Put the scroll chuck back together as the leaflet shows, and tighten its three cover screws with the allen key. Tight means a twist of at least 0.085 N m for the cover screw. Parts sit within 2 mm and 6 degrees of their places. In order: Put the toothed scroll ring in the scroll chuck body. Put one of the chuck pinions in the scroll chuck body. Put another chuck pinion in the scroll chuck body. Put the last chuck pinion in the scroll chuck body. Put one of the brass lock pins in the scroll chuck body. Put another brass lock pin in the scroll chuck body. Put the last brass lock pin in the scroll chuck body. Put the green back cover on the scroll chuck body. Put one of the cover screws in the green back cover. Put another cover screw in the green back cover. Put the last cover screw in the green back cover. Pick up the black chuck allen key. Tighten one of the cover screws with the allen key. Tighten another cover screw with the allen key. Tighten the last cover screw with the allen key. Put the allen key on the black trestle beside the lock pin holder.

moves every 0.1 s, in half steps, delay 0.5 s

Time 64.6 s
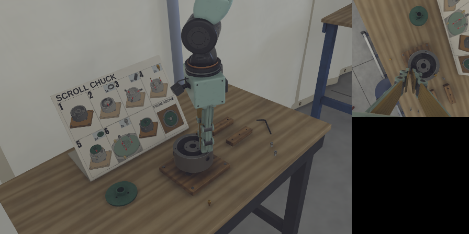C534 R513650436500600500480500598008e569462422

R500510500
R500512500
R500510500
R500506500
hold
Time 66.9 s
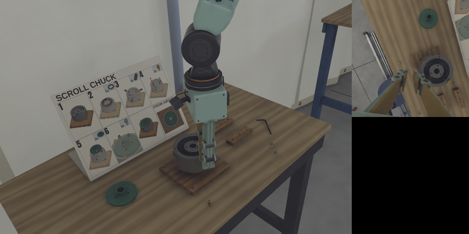C534 R512654418501600501480499598024e564464411

hold
R500500500
hold
hold
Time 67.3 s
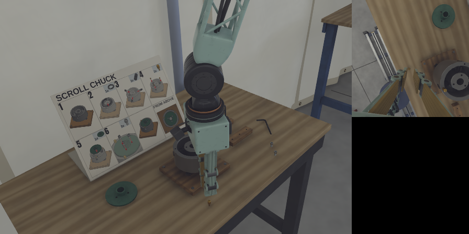C534 R512665408501600501480499598024e556471404

hold
hold
R500512500
R500526500
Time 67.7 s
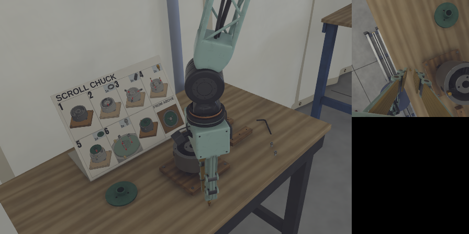C534 R512666407500600500480500598024e556472405

R500536500
R500534500
R500526500
R500520500500500503476
hold
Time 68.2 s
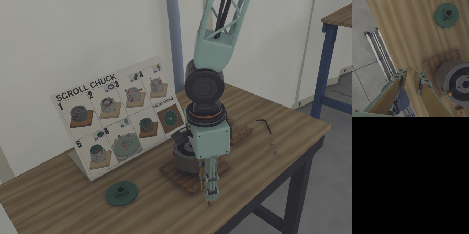C534 R512667407500600500480500598024e554473405

R500506500
hold
hold
hold
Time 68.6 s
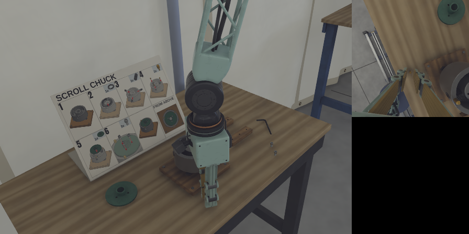C534 R512674407501600500480500598024e550478405

hold
hold
R500480500
R498456503
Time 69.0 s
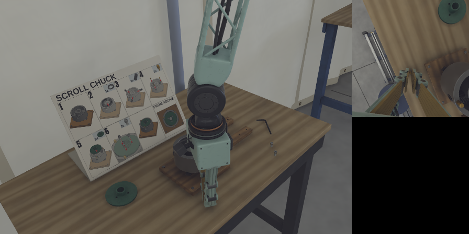C534 R512675407500600500480500598008e549478405

R494430511
R487420523
R479416539500500497500
R472416554
R461424569
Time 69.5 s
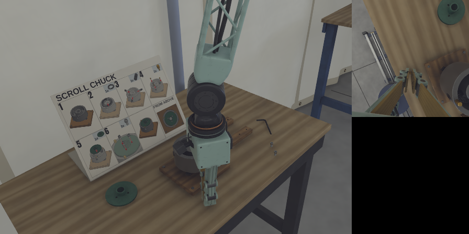C534 R512671407499600500480500598008e552475405

R459436577
R453452585
R451468591
R455486586
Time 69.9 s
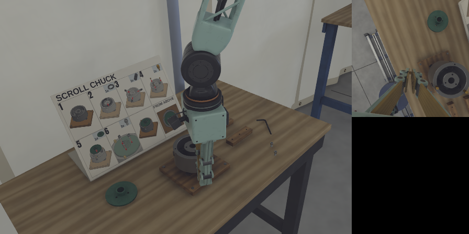C534 R508654415499600500480500598008e563465409

R460502576
R471516553
R481524534
R492520517
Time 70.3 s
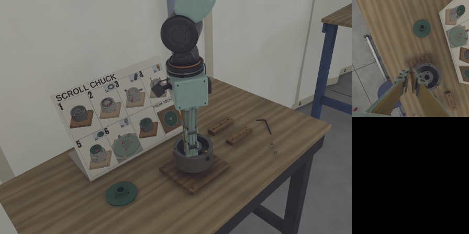C534 R499643431500600499480501598008e567463419

R498510506
hold
hold
hold
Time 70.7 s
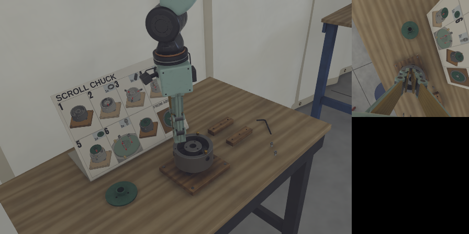C534 R493645443501600499480501598008e563467426

hold
hold
R494506498
R490510497
